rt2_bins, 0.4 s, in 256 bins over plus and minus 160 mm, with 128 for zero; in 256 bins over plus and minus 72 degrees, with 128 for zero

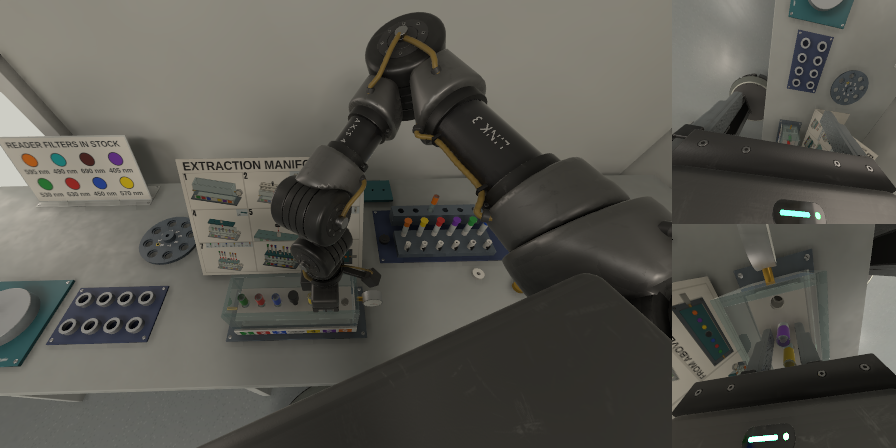R 330 -89 86, 0 -1 -100, -94 34 0, 30. L 420 420 380, -1 0 -100, 92 -39 0, 110. Base. Head -21 52. Camera 120 -27 626, 57 -22 -79, -36 -93 0

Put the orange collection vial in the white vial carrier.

0 129 120 167 128 128 128 184 128 128 128 128 128 128 0 128 128 128 128 128
